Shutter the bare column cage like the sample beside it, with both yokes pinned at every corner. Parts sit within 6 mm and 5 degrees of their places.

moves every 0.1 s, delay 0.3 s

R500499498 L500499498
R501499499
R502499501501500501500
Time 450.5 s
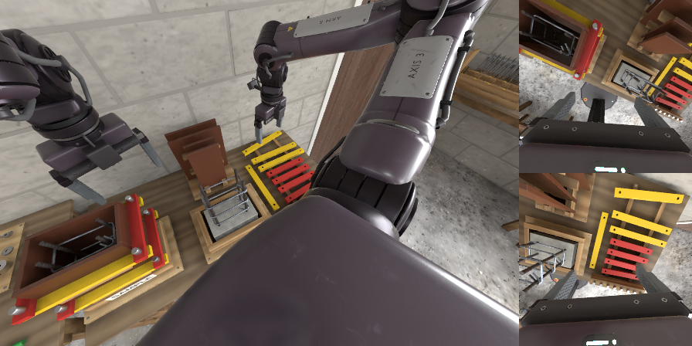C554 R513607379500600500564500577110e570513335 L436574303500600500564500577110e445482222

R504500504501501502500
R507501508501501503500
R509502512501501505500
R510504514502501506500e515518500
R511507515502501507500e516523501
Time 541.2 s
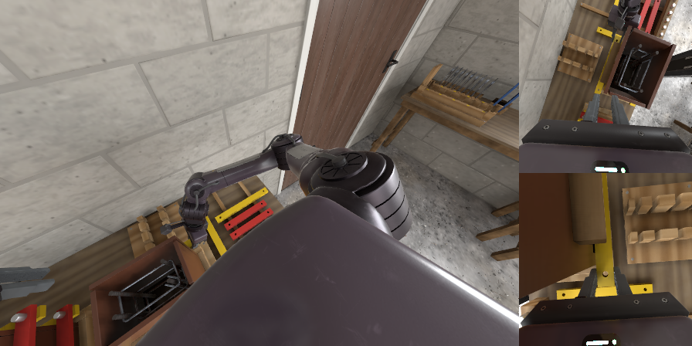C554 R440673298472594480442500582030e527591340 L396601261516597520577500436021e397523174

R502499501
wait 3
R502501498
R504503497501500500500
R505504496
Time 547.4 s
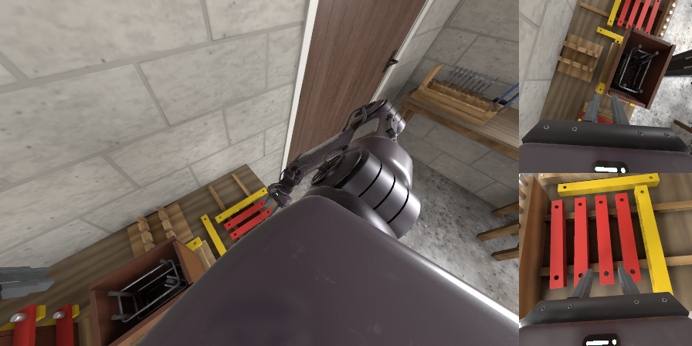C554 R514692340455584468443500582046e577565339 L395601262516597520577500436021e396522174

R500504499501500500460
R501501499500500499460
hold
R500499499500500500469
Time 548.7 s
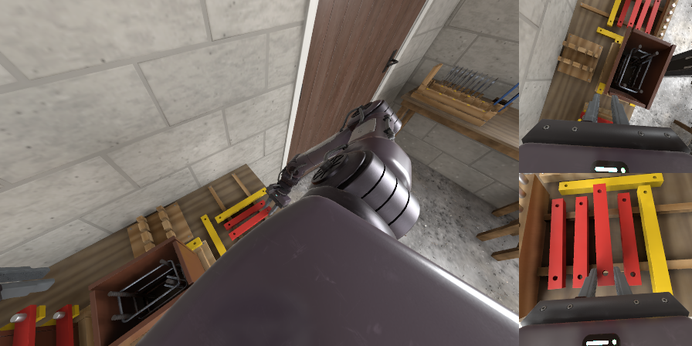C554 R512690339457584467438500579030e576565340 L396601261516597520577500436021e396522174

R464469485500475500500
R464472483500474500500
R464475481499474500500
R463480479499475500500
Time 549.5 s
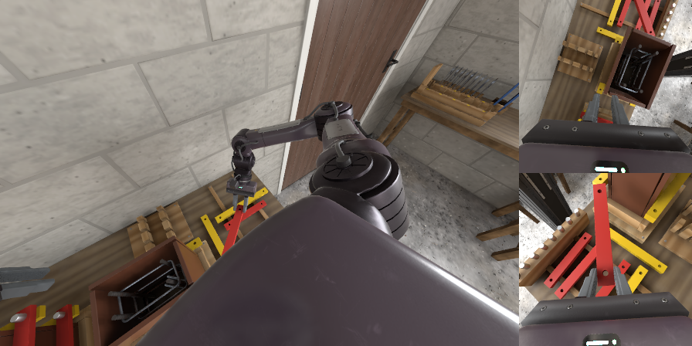C554 R482664326491584446401500516030e552572348 L396601261516597520577500436021e396522174

R461504468500477500500e420487486
R465506470500480500500e427488478
R469507474501483501500e439493473
R475507478500486501500
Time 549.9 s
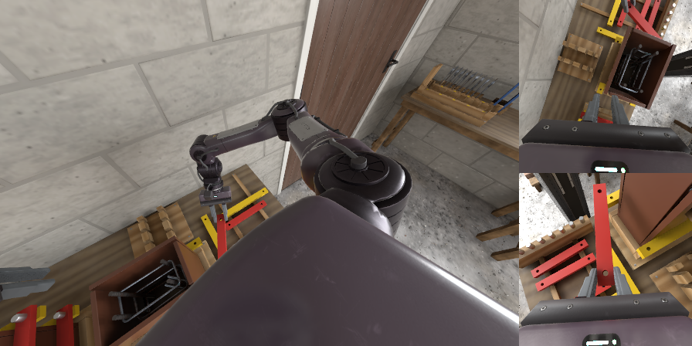C554 R464662314512583446402500479030e522570349 L396601261516597520577500436021e397523174

R480507482500488501500
R485505486500491501500e467497476
R490504489500494500500
R493502493500496500500
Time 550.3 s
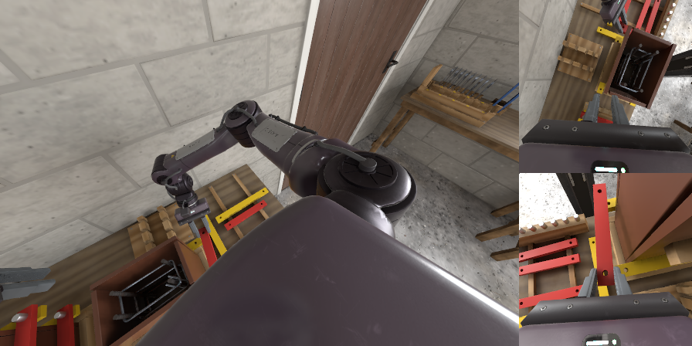C553 R451665303526584452412500453030e496566339 L396602261516597520577500436021e397523174

R497502495
R500501498500499500500
hold
hold
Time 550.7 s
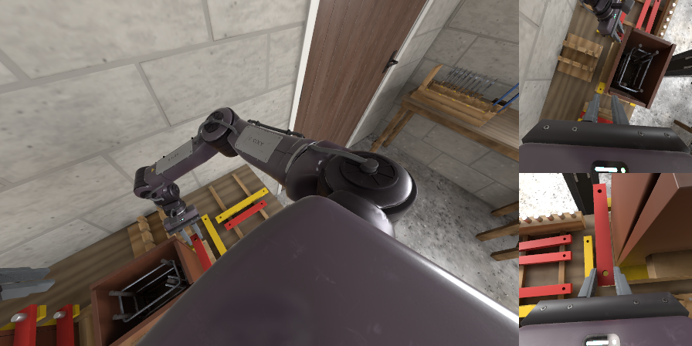C553 R444667298531584455418500443030e486565331 L396601261516597520577500436021e397523174

hold
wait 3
R503499500
R504499501
hold
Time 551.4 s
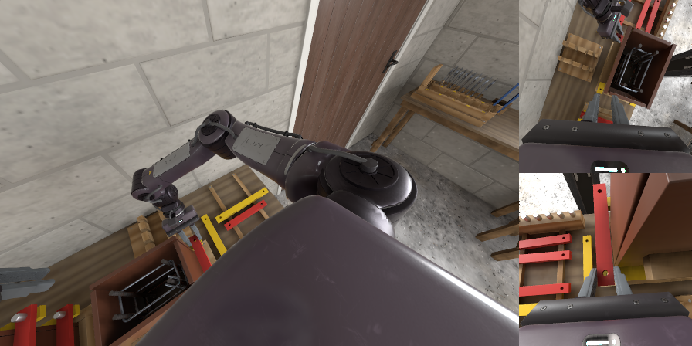C553 R444668298531584456418500443030e485566329 L396601261516597520577500436021e397523174

hold
hold
R500501499
R498503499
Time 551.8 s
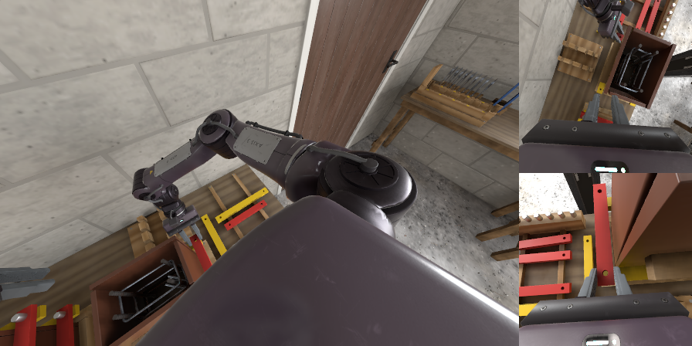C554 R444668298531584456418500443030e485566330 L396601261516597520577500436021e397523174

R498504499
R499504499
R500503499
R501503499500500501500
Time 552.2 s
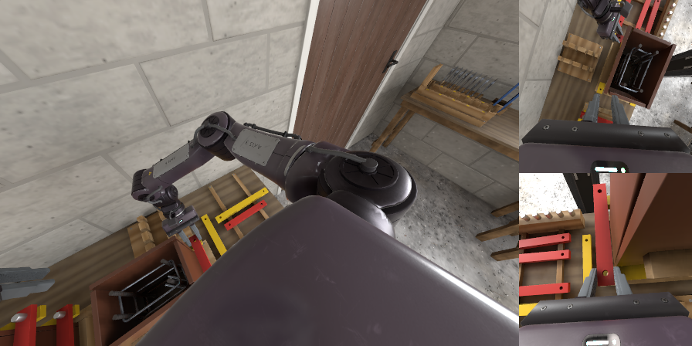C553 R443669298531584456418500443030e484566329 L396601261516597520577500436021e397523174

hold
hold
hold
hold
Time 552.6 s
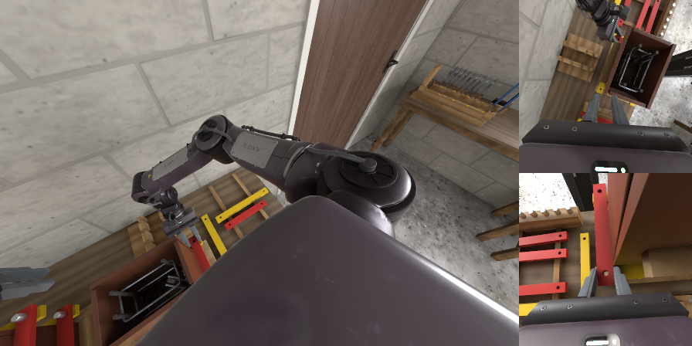C553 R443670297531584456418500443030e483567327 L396601261516597520577500436021e397523174

hold
R502499500500500500510
hold
hold
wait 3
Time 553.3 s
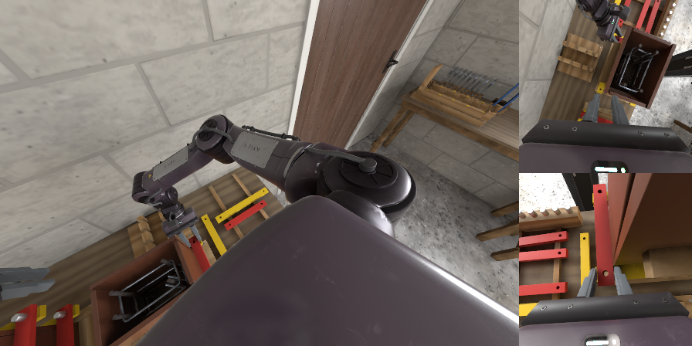C553 R442670297531584456418500443039e483567327 L396601261516597520577500436021e397523174

R499496504
R494491512
R497488521500504500500
R507488528499510500500
R522493533499517500506e535494534
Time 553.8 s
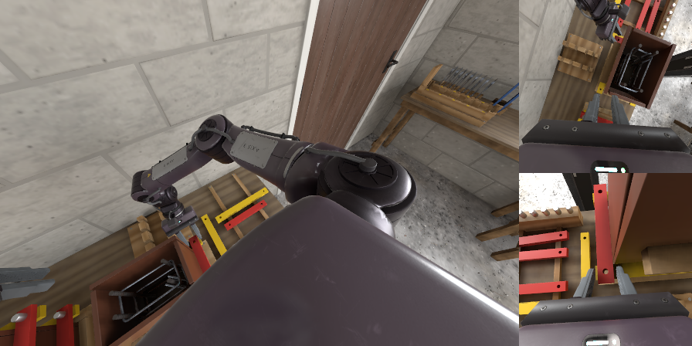C553 R442669299531584456418500443040e483567327 L396601261516597520577500436021e397523174

R537498534500523500500e556497545
R546503533500527500500e572503542
R549508532499529500500e575507532
R548511530499530500500
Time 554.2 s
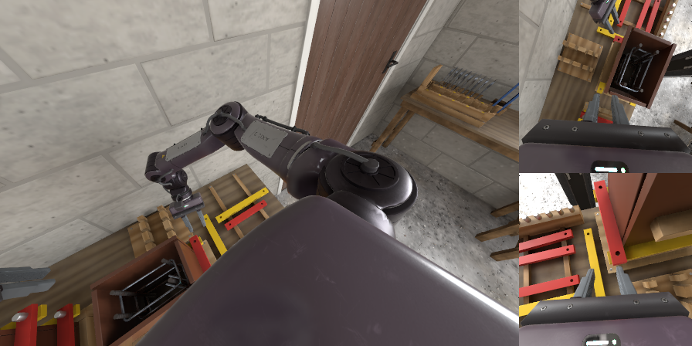C553 R447666312522584450409500459040e491564335 L396602262517597520577500436021e398523174

R547514529500530500500
R546516529500530500500
R547518528500530500500
R547519528500530500500
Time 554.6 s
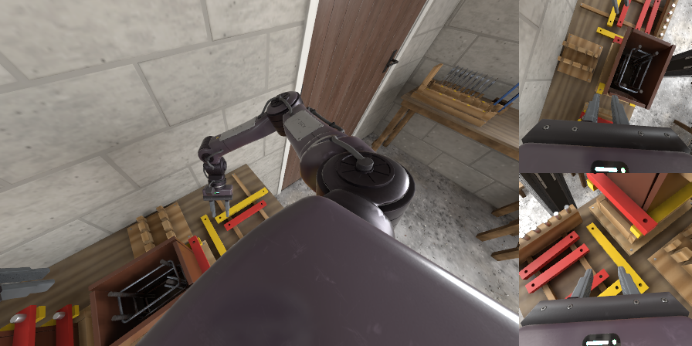C554 R467670325498584445400500503046e524566350 L396601261516597520577500436021e396523173

R547519529500530501500
R545518528501529501500
R543517526501528500500
R535514521500523500500
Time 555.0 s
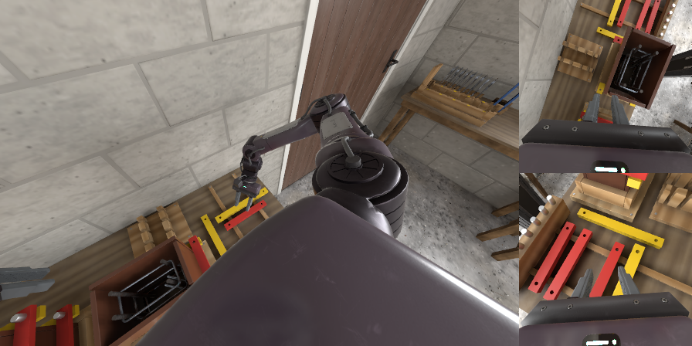C554 R487678338474584452412500547046e553567349 L396601261516597520577500436021e396523174

R525511515500516500500
R514506509500510500500
R508503504500506500500
R505501502
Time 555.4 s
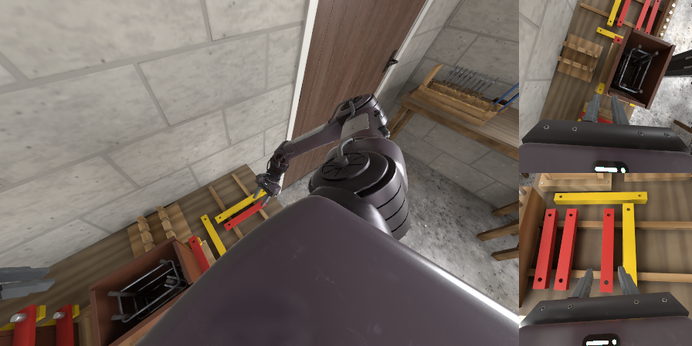C554 R504685349458584465436500577046e568565344 L396601261516597520577500436021e396523174

hold
hold
hold
hold
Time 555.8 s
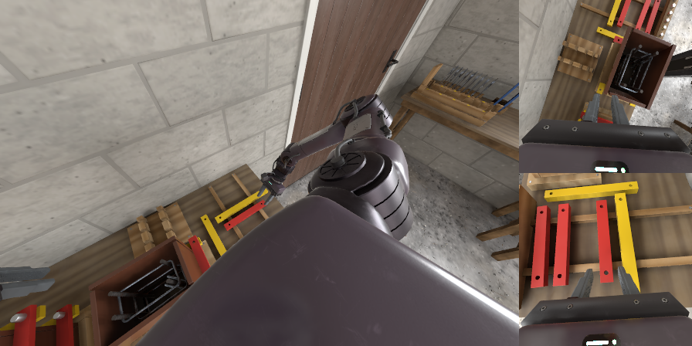C554 R507687351455584468442500582046e571564343 L396601261516597520577500436021e396523174

hold
hold
hold
R498499498
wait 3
R499509498501501500500
R497519497
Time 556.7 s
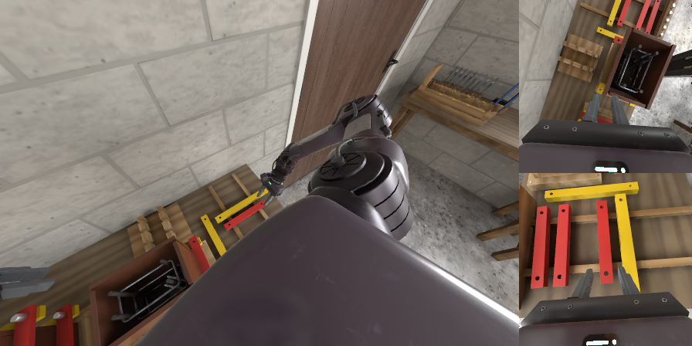C554 R507687351455584468442500581046e571564343 L396601261516597520577500436021e396522174

R498521497e484514504
R499518499e484512504
R499514500e491511500
R501510498500500500460e494510499
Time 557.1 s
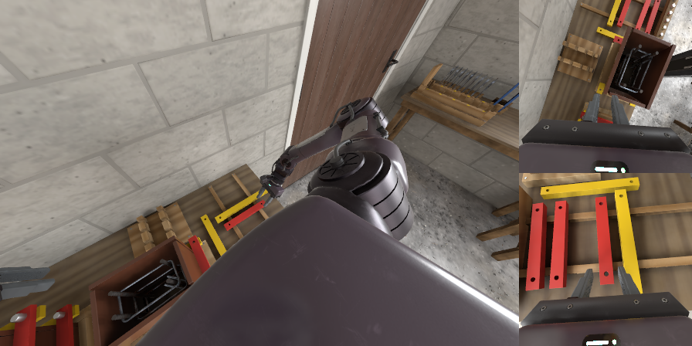C554 R506691351455584469443499582046e569567344 L396601261516597520577500436021e396523174

R501505499500500500460
R500501499500500500460
R500499499
hold
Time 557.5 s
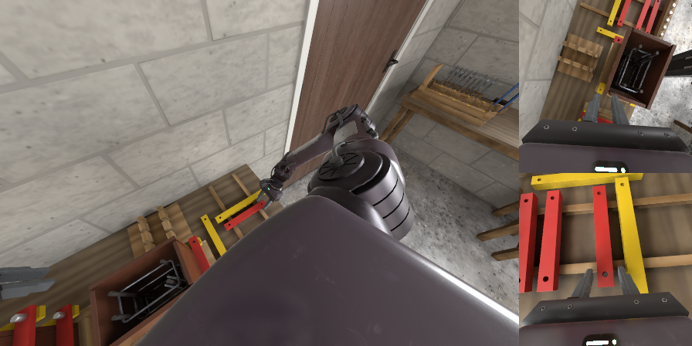C554 R506698350455584469442499582046e565572344 L396601261516597520577500436021e396522174

R500499500501500500462
hold
hold
R501497499
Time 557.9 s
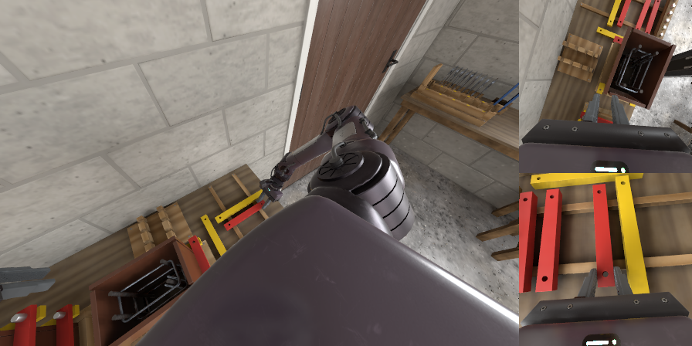C554 R506699351455584469442500582030e564572344 L396601261516597520577500436021e396523174

R500488499
R498476497500499500500
R495464490499493500500
R490455482499486500500
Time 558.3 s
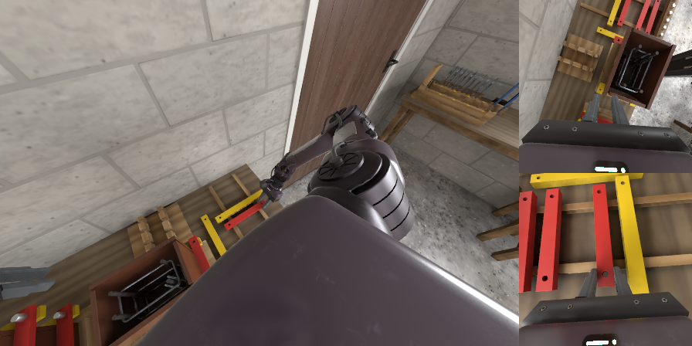C554 R506698351455584469442499582030e564572344 L396601261516597520577500436021e396523174

R486451476500481500500
R483450473500478500500
R482450473499477500500
R482450472499477500500
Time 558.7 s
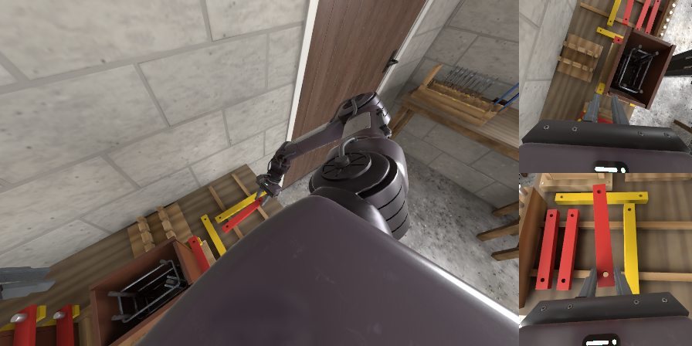C554 R503681346460584463432499573030e569563344 L396601261516597520577500436021e396523174

R481450472499477500500
R481451472499477500500
R479453472499478500500
R476455472499479500500e470496512
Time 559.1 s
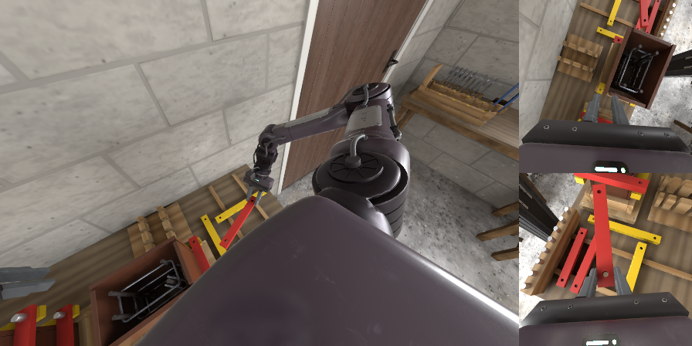C554 R495660334475584452411499546030e571558345 L396601261516597520577500436021e396523174

R473457472499480500500e463495513
R471459472499481500500e455491514
R468462471499482500500e448482513
R464466471500484500500e443472508
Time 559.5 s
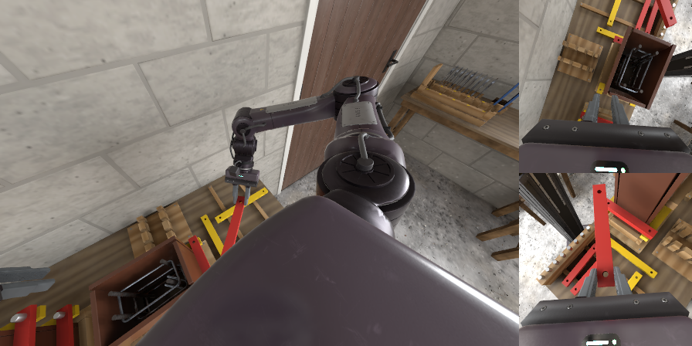C554 R485640323492584446401499514030e562556349 L396601261516597520577500436021e396522174

R461472471500486500500e440465503
R458476472500488500500e439467496
R455481473500490500500e439478490
R453486473500491500500e439488485
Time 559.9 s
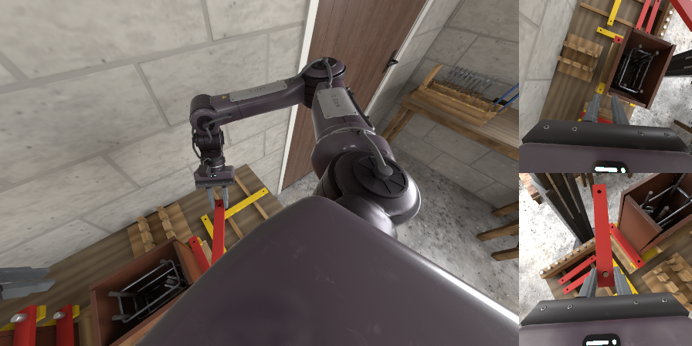C554 R470624311506584446401500488030e541548353 L396601261516597520577500436021e396522174

R452490473500493500500
R453493473499494501500e444491474
R459495476499495501500e452488472
R466497482500496501500
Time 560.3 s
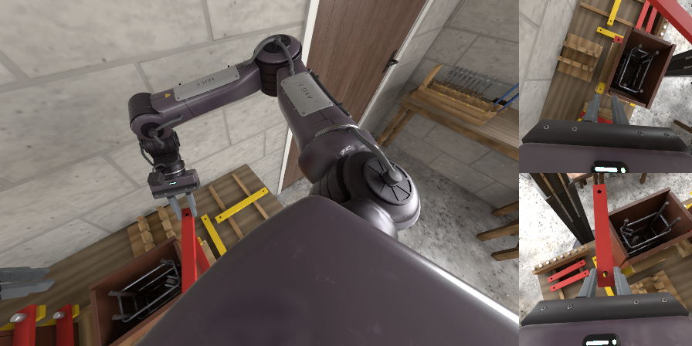C554 R450616299515584448404500473030e515537349 L396601261516597520577500436021e397522174

R477498488
R486499492500499501500
R492499495
R495500497
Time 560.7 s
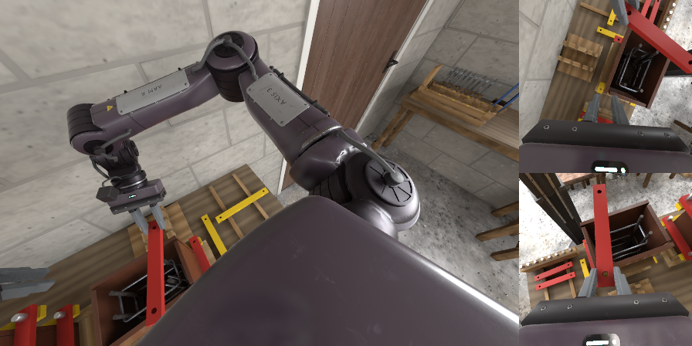C553 R432615290519584449406500466030e494533339 L396601261516597520577500436021e397522174

R498500498
R500499499
hold
hold
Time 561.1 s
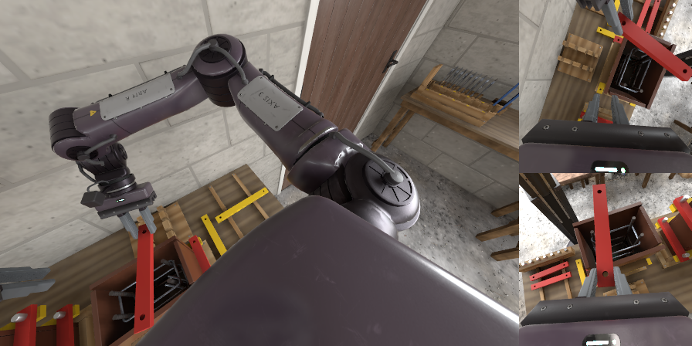C554 R428615288518584449406499466030e489533334 L396601261516597520577500436021e397522174

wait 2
R503500501
R504500501
R504499501
hold
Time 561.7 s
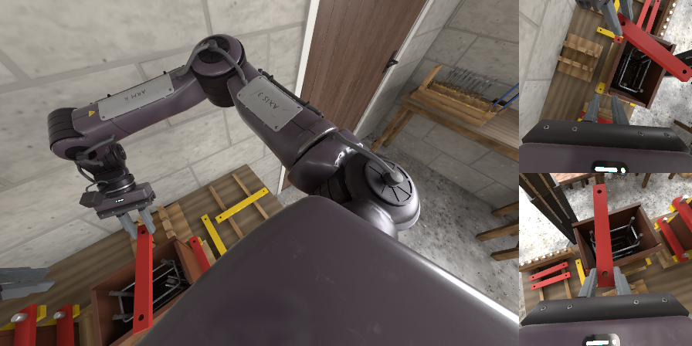C553 R428615288518584449406499466030e489533334 L396601261516597520577500436021e397523174

R502499500
hold
B501501502
B506506512
B515516529
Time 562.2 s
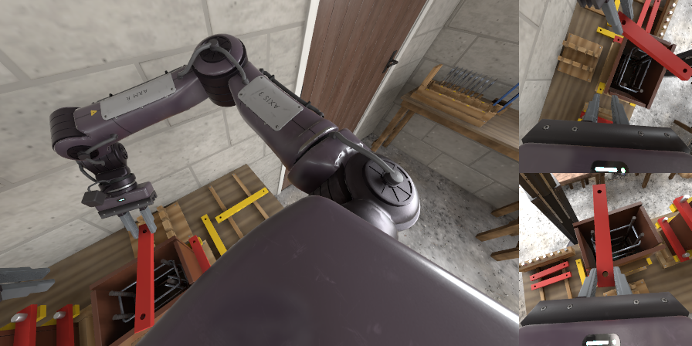C553 R428615288518584449406499465030e489533335 L396601261516597520577500436021e397523174

B523526545
B528532555
B530534558
B527531553
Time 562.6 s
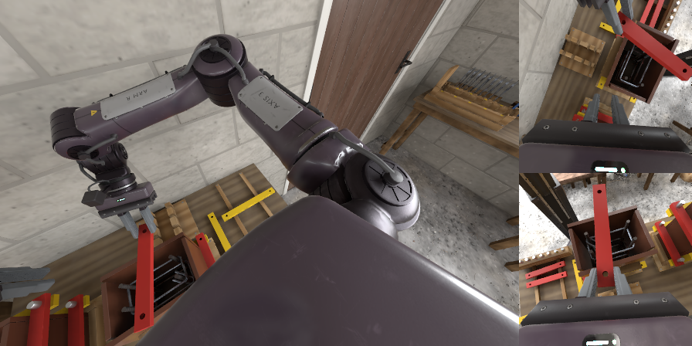C554 R427615288517584448406498466030e490533334 L395601261515597519577500436021e395523175

R506497499500500500500 B521523541
B511512524
hold
hold
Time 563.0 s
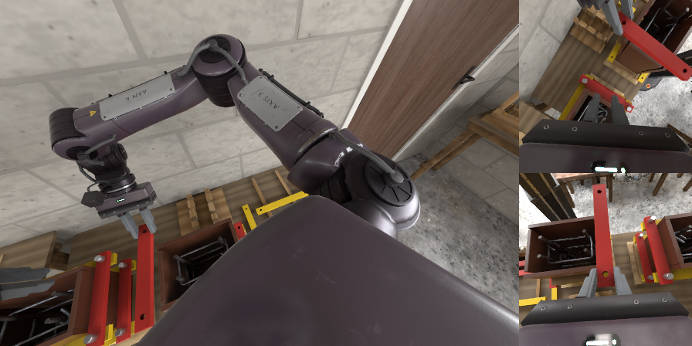C553 R429616288519584449406501465030e496533335 L397602261517596520577499437021e401522176

hold
hold
hold
hold
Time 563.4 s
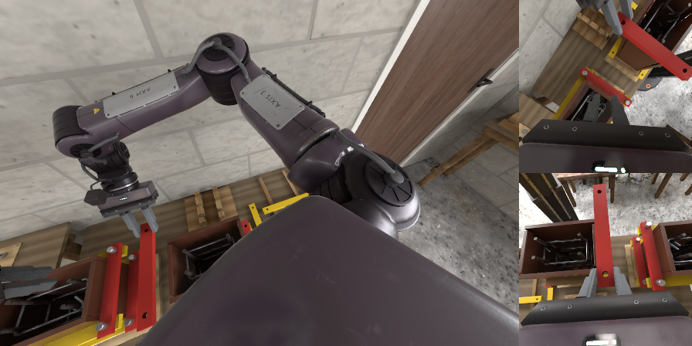C554 R429615289518584449406499466030e489533335 L397601262516597520577500436021e396522174

hold
hold
hold
hold
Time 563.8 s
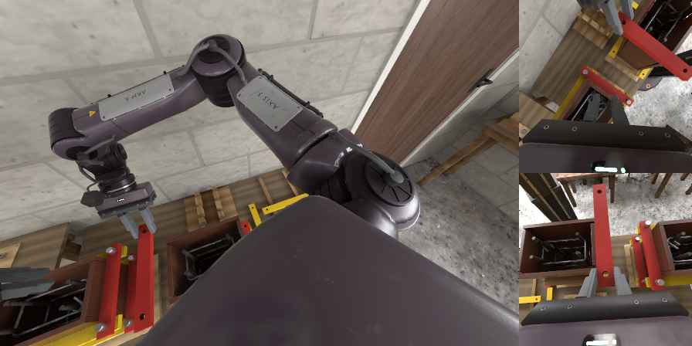C553 R429615288519584449406500465030e490533334 L396602261517597520577500436021e398523174

R495509504
R488521507
R483533510
R481542512
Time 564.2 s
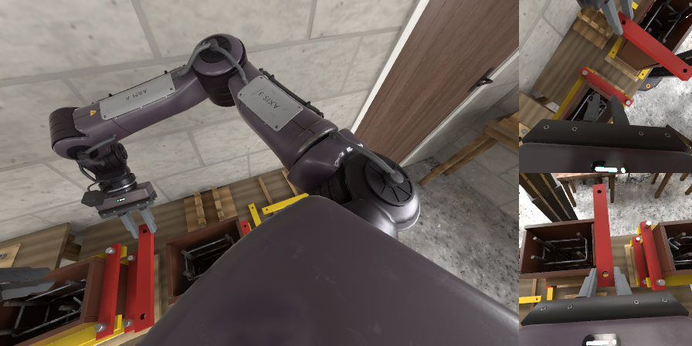C554 R428615289519584449406500465030e489533334 L396601261516597520577500436021e396522174

R488549508500501501500
R496552502
R506553496
R513552492
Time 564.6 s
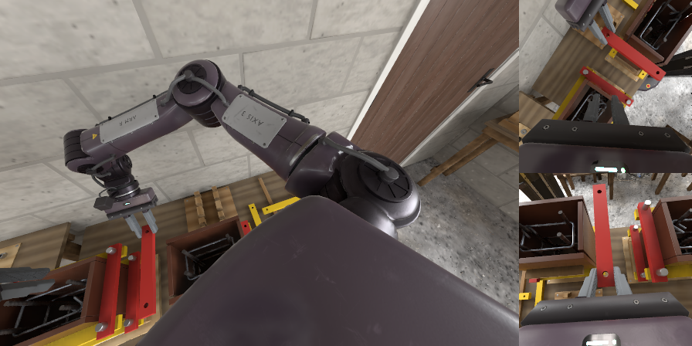C553 R421632293519584448406500465030e481540328 L396602261516597520577500436021e397523174

R517546491501499500500
R517537492
R514527493
R511518495
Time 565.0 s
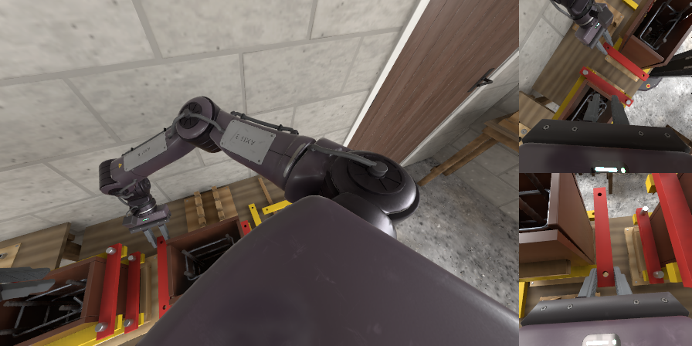C554 R423655291519584449406500466030e478555324 L396601261516597520577500436021e397522174

R508510497
R505505498
R503502499
R502500500
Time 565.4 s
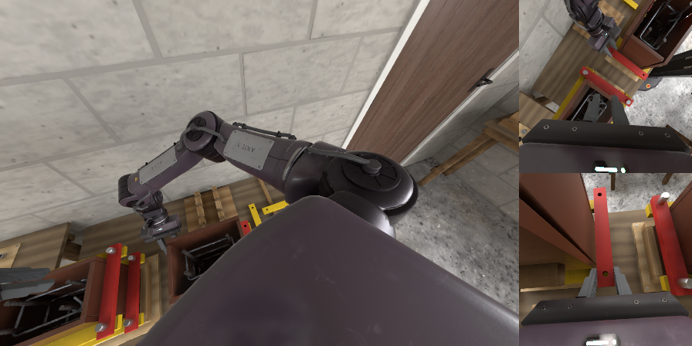C553 R428666289519584449406500465030e479563324 L396601261516597520577500436021e397523174

hold
R502498500499499500500
hold
hold
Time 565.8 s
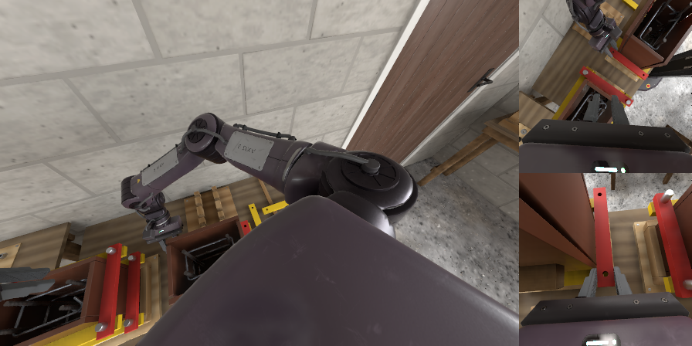C553 R428668288519584449406500465030e479564324 L396601261516597520577500436021e397523174

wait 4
R501499499
hold
hold
hold
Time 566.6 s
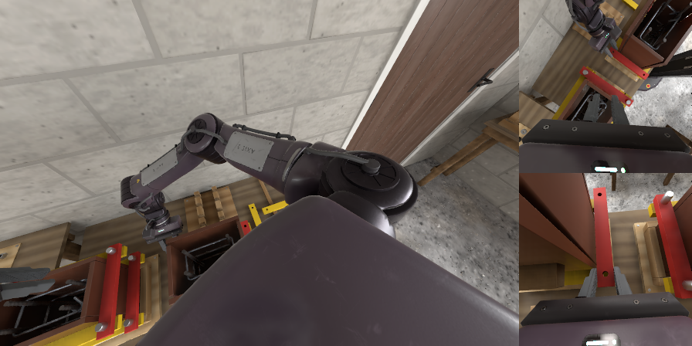C553 R428667288520584449407500464030e479564324 L396601261516597520577500436021e397522174

R504501501
R506503502498500500500
R506505502
R505505501498501499500
R504504500
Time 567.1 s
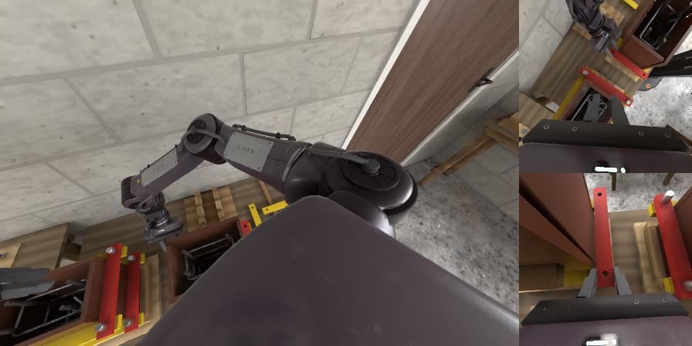C553 R429668288520584449407500464030e479564324 L396601261516597520577500436021e397523174

R504503500499500500500
R503502500
hold
hold
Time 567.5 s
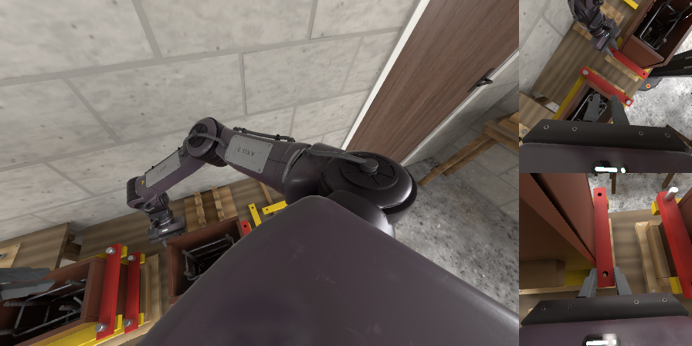C553 R430670289520582447406500465030e479566323 L396601261516597520577500436021e397522174

hold
hold
R502499500500500500510
hold
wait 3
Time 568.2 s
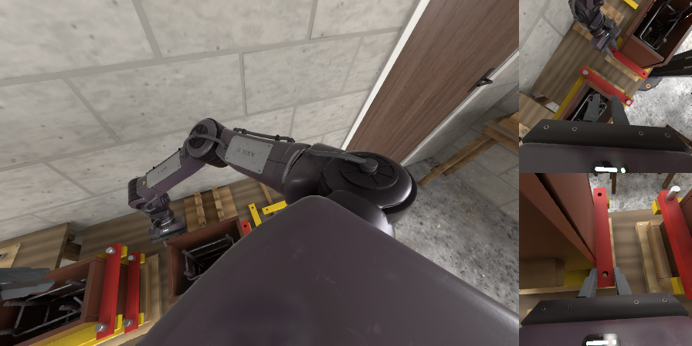C553 R430671289520582446406500465030e480567323 L396601261516597520577500436021e397522174

hold
R501497503
R499493509
R498491513
R499490514
R504489516
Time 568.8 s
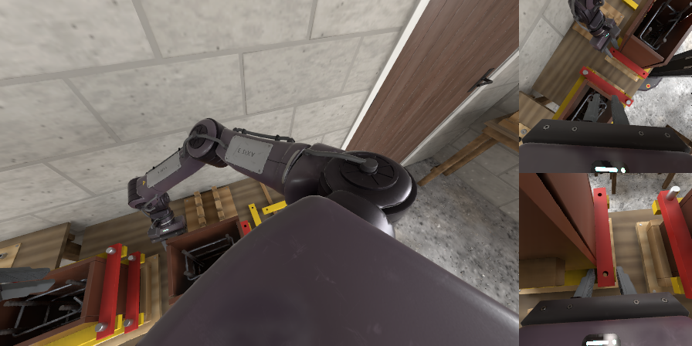C553 R430671289520582446406500465040e479566323 L396601261516597520577500436021e397522174

R510487519
R518485522500500500494 L502499500
R527483525
R535481529
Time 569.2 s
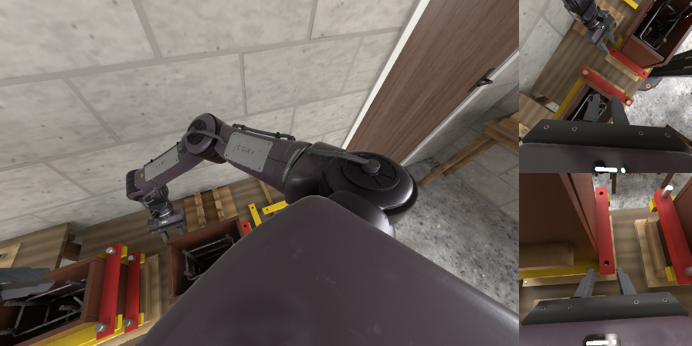C553 R429667296520582446406500465040e480563325 L396601261516597520577500436021e397523174

R543479531e534477530
R549479530e538476529
R552479528
R553481526e544486521
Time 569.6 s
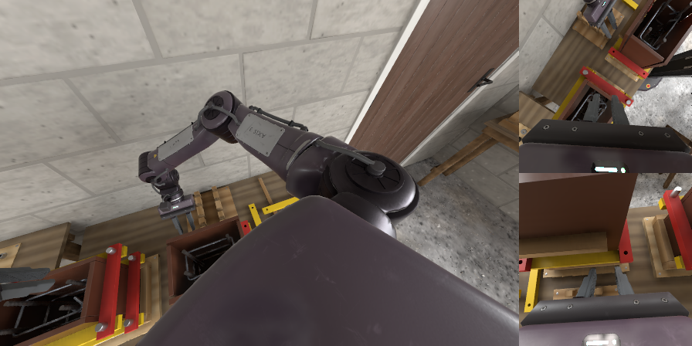C553 R439659307520582447406500465034e490556336 L396601261516597520577500436021e397523174

R554482524e546489519
R557485520500499500500e547489513
R559488515e551495510
R560494506500499499500e551503506
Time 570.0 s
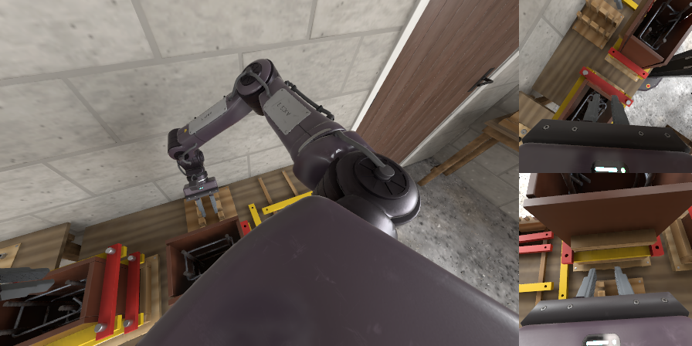C554 R461651320519582447406499465034e510547348 L396601261516597520577500436021e397523174

R560502495e549505502
R556509484e545504500
R551515473e542513496
R544520464501499500500e536518493
